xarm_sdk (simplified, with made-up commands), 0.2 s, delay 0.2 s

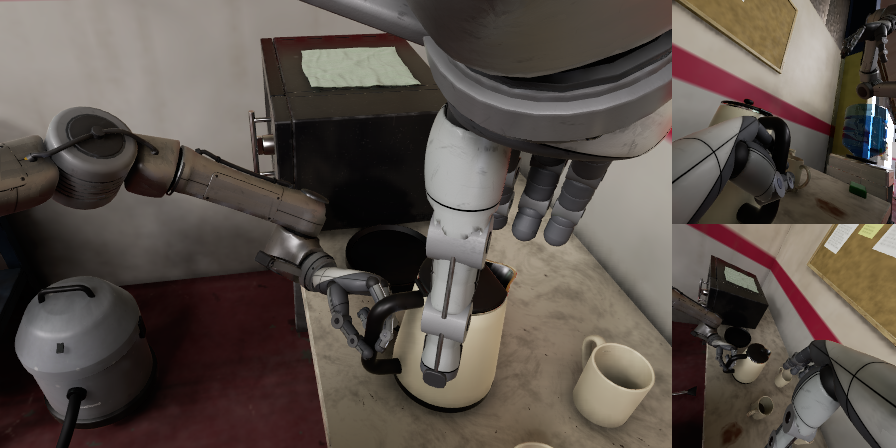R 391 -294 1343, 0 0 -100, 100 0 0, 104, tips 9 -10 133, 25 112 135, 7 113 135, -11 113 131. L 579 -149 973, -63 -68 -37, -43 71 -56, 0, tips 17 -43 132, 18 -64 131, 7 -47 75, -11 -44 67. Camera 189 -334 1523, 66 42 -62, 55 -83 2
right.set_servo_cartesian([390.9, -293.5, 1342.6, -179.9, -0.1, 90.0])
right.set_gripper_position(850)
right.move_thumb(8.8, -9.9, 133.1)
right.move_index(24.9, 112.2, 134.9)
right.move_middle(6.5, 112.7, 135.4)
right.move_ring(-11.4, 113.1, 131.4)
left.set_servo_cartesian([578.7, -148.8, 973.0, -123.8, -47.8, 163.6])
left.set_gripper_position(0)
left.move_thumb(17.5, -42.7, 131.7)
left.move_index(17.6, -63.5, 130.6)
left.move_middle(6.8, -46.9, 75.4)
left.move_ring(-10.9, -43.6, 67.3)

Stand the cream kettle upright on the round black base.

right.set_servo_cartesian([390.9, -292.9, 1342.7, -179.8, -0.1, 90.0])
left.set_servo_cartesian([578.7, -148.1, 980.1, -123.3, -47.2, 163.3])
left.move_thumb(21.4, -76.5, 113.8)
left.move_index(22.2, -39.4, 121.0)
left.move_middle(6.9, -47.0, 70.6)
left.move_ring(-10.9, -44.7, 62.3)
